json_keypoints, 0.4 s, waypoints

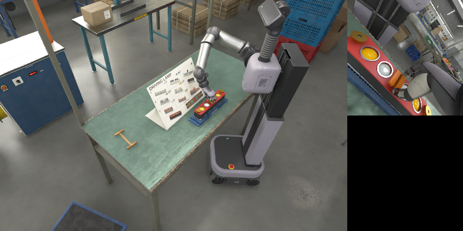R 324 47 894, -1 1 -100, -77 64 1, 23, tips 16 15 104, 15 64 105, 5 38 53, -8 36 47. Base. Camera 519 1135 1915, 2 -68 -74, -100 -5 1
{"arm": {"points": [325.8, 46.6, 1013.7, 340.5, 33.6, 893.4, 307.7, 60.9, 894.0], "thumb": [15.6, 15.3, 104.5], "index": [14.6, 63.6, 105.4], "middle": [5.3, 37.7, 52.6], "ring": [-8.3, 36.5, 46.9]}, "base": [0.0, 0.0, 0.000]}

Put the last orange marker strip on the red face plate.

{"arm": {"points": [326.2, 47.0, 1018.2, 334.9, 38.9, 898.0, 313.9, 56.3, 898.4], "thumb": [17.4, 42.5, 96.4], "index": [16.0, 36.7, 96.2], "middle": [5.3, 37.3, 53.3], "ring": [-8.2, 36.1, 46.9]}, "base": [0.1, -0.1, 0.000]}
